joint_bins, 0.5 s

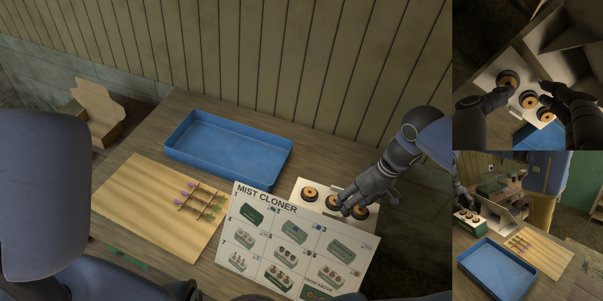R joints 121 77 -125 117 -76 13 9, 591 -500 198, 0 20 -98, -50 85 18, 47, tips 0 -36 177, 15 33 178, -15 34 178. Torso joints 795. Base. Camera -39 -230 1068, 67 13 -74, 18 -98 -1

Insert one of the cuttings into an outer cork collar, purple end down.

131 103 137 144 140 101 147 39 128 137 127 128 121 128 128 121 128 129 128 128 128
